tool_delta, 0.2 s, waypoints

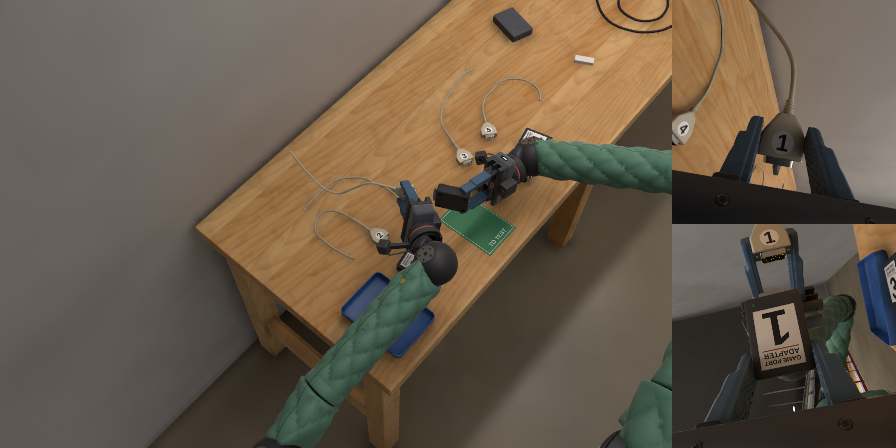R 188 1322 858, -79 -14 -60, -5 99 -16, 49. L 60 1324 877, -24 22 94, 15 -95 26, 38. Camera 1483, -6 85 52, 100 7 0

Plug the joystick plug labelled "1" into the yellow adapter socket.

R500500500500500499490 L478508487491502486490
